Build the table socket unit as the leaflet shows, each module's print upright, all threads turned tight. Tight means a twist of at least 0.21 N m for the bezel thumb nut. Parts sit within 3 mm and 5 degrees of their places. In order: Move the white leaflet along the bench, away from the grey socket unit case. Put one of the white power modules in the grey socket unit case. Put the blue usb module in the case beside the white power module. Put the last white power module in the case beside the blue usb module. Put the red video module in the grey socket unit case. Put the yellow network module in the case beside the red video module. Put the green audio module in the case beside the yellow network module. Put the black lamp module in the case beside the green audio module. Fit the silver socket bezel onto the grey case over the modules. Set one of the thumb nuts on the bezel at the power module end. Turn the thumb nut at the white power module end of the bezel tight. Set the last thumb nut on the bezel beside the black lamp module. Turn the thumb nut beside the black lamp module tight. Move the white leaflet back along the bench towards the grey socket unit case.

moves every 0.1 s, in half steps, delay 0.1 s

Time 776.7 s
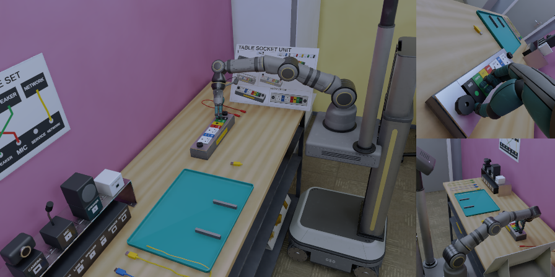C533 R495705610500600500475500403028t509522603i520562605m505562605e573658616

R529498512t505494501
R531498500t507495501e524456485
R530498485t508498501
R520498475t507501500
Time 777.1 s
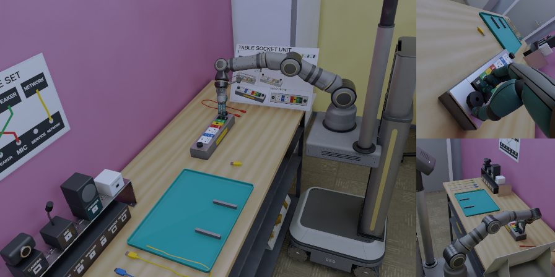C533 R499705613500600500475500403036t509514604i520562605m505562605e577652616

R511498470
R500498469t503506500
R488498471t501506500
R477500480t499507500
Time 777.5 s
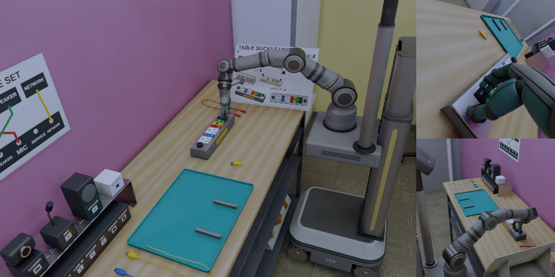C533 R502705609500600500475500403038t517511605i520562605m505562605e579647612

R471500488t497507499
R470500502t494506499
R473500515t493503499
R482500526t492500500
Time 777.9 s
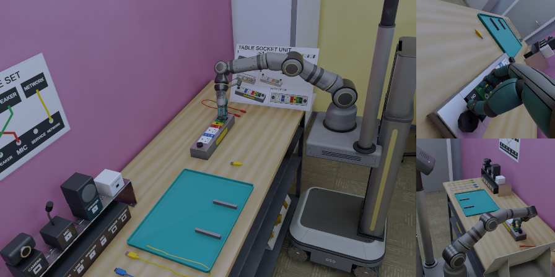C533 R498705606501600500475500403031t521519604i520562605m505562605e576652612

R492500531t493497500
R503500534t493494501
R516500534t495491501
R527500532t499489502
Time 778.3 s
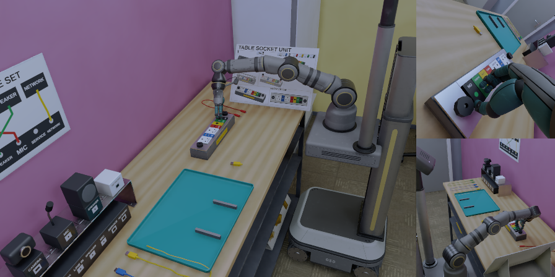C533 R495705610500600500475500403024t510525603i520562605m505562605e573657615

R532500528t502489502
R526500518t505490502
R512498508t505497501
Rt503502500
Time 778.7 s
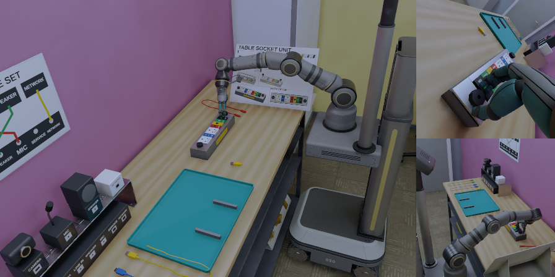C533 R499705615500600500475500403034t509515604i520562605m505562605e576652616

hold
hold
R501502502500486500500t501507499i500496500m500495500
R500502503500474500500t501511500i500490501m500490500
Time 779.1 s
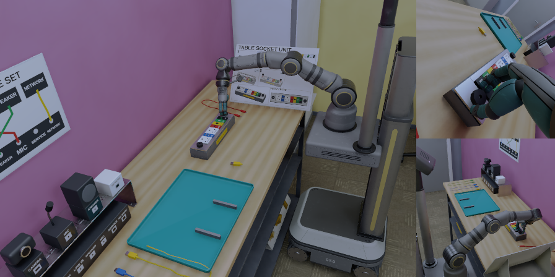C533 R500705615500600500475500403034t512515605i520562605m505562605e577652616

R500504503500476500500t501507499i499498500m500497499
Rt500499500i499500500m500499500
R501502502t500507498i499495498m500496498
R501502502500502500500t501517495i499489497m500490497
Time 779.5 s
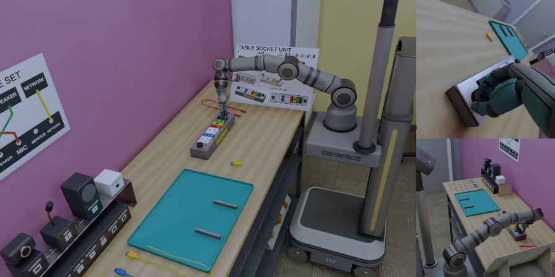C533 R500705616500600500488500401024t513521604i520558605m505557605e574658617

R501500502500512500500t502527490i498485496m500486495
R501500502500528500500t502527490i498486496
R501500502500554500500m499487495
R501500502500578500500
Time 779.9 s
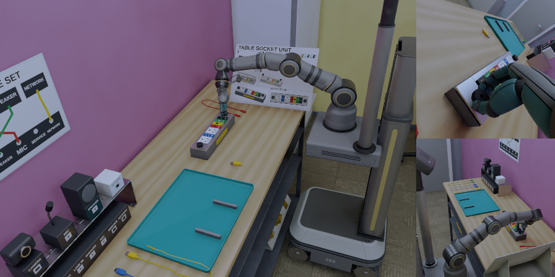C533 R500706615500600500477500403020t513523604i520555605m506556605e576654617

R501500502501596502500e563412457
R500500500501606502500
R501500502500610500500
R501500502500612500500
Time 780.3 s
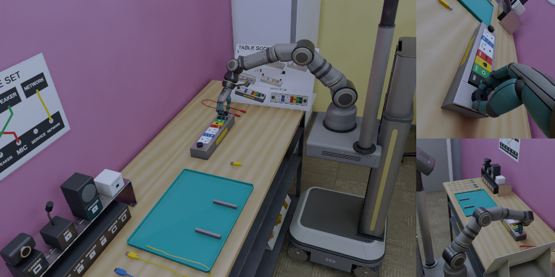C533 R500706615500600500430500428019t513523604i520555605m505555605e587638610

R501500502500610500500
R501502502500606500500
R501502502500598500500
R501502502502594499500e501512399
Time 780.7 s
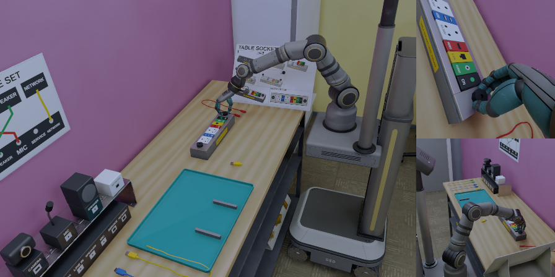C533 R500706615500600499400500500019t512523604i520555605m505556605e595631599

R501504502502598499500
R500502500503602500500
R500500500503598500500
R500498500504586499500
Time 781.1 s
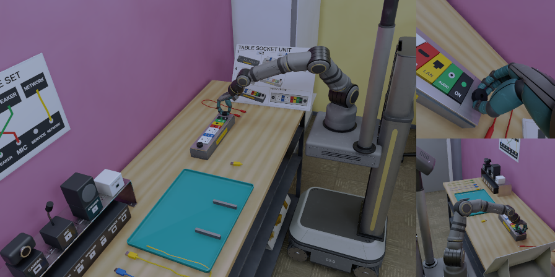C533 R500706615500600499415501552019t512524604i520555605m504556605e594635580

R500500500504556499500
R501500502503526500500t503523492i498488496m500488496
R501500502500508500500t503518494i498490497m500490496
Rt504519494
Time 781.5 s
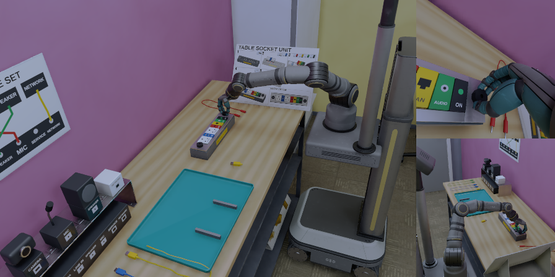C533 R500706615499600500442499582019t512523604i520555605m504556605e590645569

Rt504522492i498488496m500488495
R501500502500504500500t504526490i498486495m500487494
R501500502500530500500
R500500500500558500500
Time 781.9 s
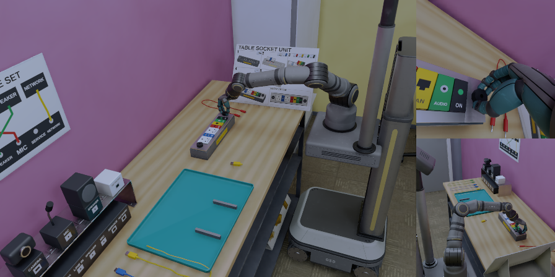C533 R500706615500600500445500583019t512524604i521555605m505556605e590646568

R498500501500578500500
R498500501500584500500
R501500502500582500500t506523491i497488496m500488495
R501500502500576500500t507519494i497490497m500489496
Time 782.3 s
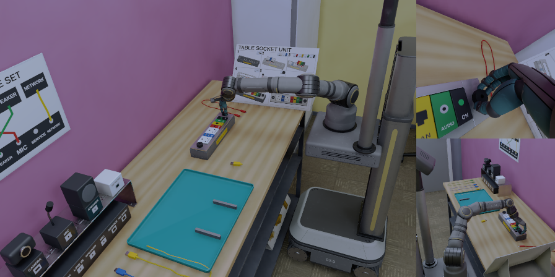C533 R499706615500600500490500600019t509524604i521554605m505556605e582656568

R504500502499550498500t508522492i497489496m500488495
R504500502499524498500t509524491i497487496m500486495
Rt509526490m500486494
Rt510525490i497486495
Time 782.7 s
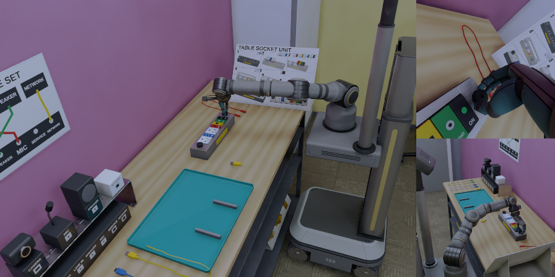C533 R499706615500600501519499598019t509524604i520554605m506556605e575663575

hold
Ri497487495
R501500502e502492506
Re503480513
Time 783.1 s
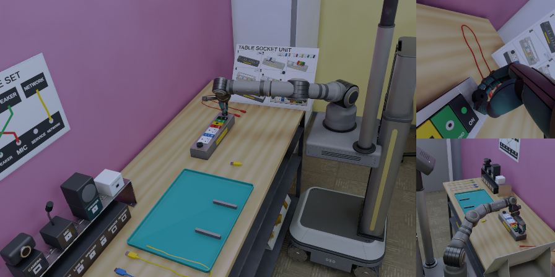C533 R500706615500600501519499598019t510524604i520554605m506556605e574664575

Re504472520
Rt511526490e505470522
Re505472525
Re504474526
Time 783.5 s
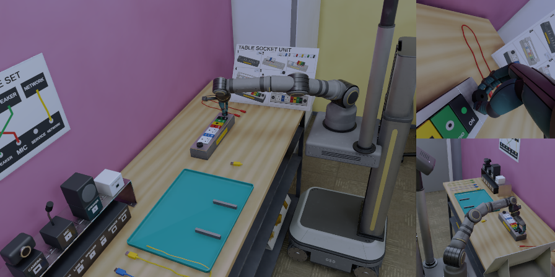C533 R500706615500600500519499598019t511523604i520554605m506556605e575659578

Re503476529
R500500500498516501500
R500498500498540501500
R500498500500546500500
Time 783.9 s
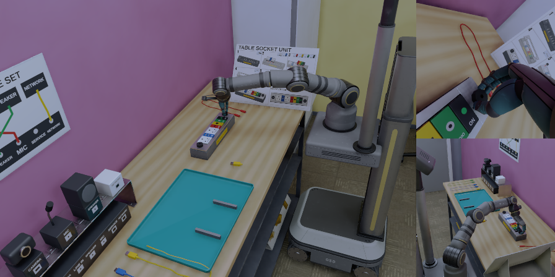C533 R500706615500600500525500597019t511523604i520554605m506556605e575656584

R500500500500534500500
R502504496500520497500t512525489
R503508492500512497500e481548540
R506502498499512498500e489542533
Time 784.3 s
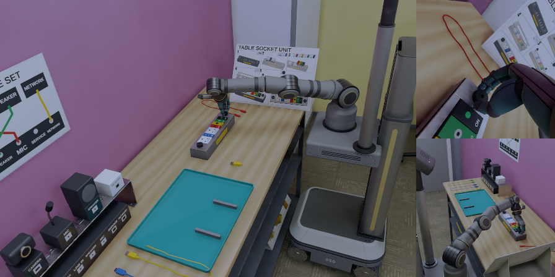C533 R499706615500600501543499590019t511524604i520555605m506557605e568667591

R506498500497512503500t511525490i497485495m498485494
hold
hold
hold
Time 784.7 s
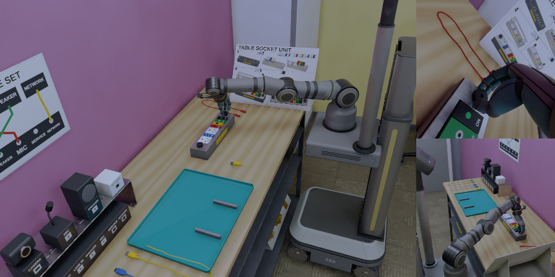C533 R500706615500600500548500588019t513524604i520555605m505556605e567673596

R500496500500492500500t506514496i498492498m500493498e508466485
R499494498500480500500t500501500i500501500m501500500e521428472
R499494498500462500500t500499500m500501500
R502496499500444500500t501499500i500502500m500501500
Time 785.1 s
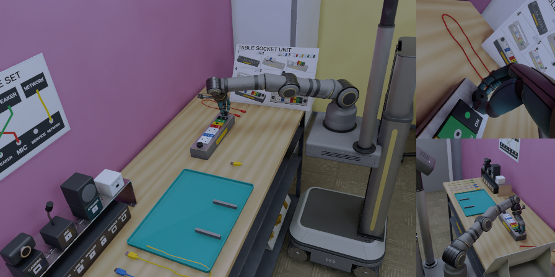C533 R499705615500600500541500591022t512523604i520556605m505558606e568667594

R503496500500416500500t501498500i500502500m500501500
R503496500500392500500t500497500i500502500m500502499
R503496500500378500500t500494500i500505500m501505499
R503498500500374500500i500503500m501504500
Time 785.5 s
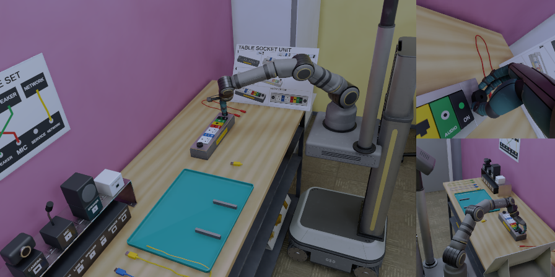C533 R499705615500600500486500599027t513520604i521559605m505560605e581645588

R503502500498374501500t500497500m501501500
R503506500498374501500
R504506502498378501500
R503502503500386500500
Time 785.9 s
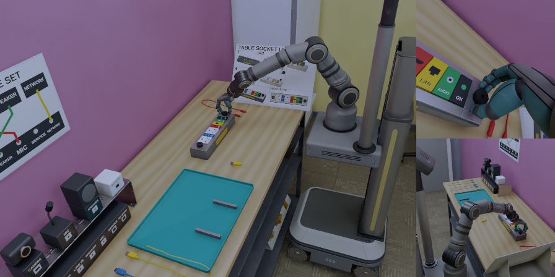C533 R500706615501600500418501557033t513516604i521561605m506562605e595631596

R500498506500392500500
R497494505498394501500
R497492505497390500500
R498492504496384501500
